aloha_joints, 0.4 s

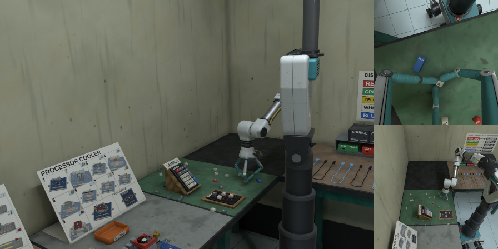R joints 33 76 -89 126 40 -58 32, 289 -344 -16, 0 0 -100, 83 56 0, 11, tips 0 -3 167, 13 8 168, -14 9 168. Torso joints 505. Base. Camera -156 1266 724, 42 -88 -24, -91 -42 -6
[0.573, 1.320, -1.561, 2.204, 0.700, -1.015, 0.556, 0.06, 0.000, -0.003, 0.167, 0.013, 0.008, 0.168, -0.014, 0.009, 0.168, 0.505, 0.000, 0.000, 0.000]

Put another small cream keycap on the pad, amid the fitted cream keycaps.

[0.583, 1.339, -1.553, 2.232, 0.716, -1.031, 0.548, 0.00, 0.000, -0.004, 0.166, 0.009, 0.006, 0.167, -0.010, 0.006, 0.167, 0.505, 0.000, 0.000, 0.000]
